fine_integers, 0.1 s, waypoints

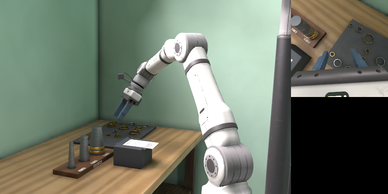R 576 -336 132, 42 37 -83, 65 -76 0, 62. Base. Camera -77 1003 465, 36 -92 -17, -93 -37 2
57583,-33572,13175,-26424,-9825,-8088,6241,0,0,0

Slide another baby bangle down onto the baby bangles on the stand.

57642,-36761,11774,-26489,-9981,-7852,6241,104,-2,3
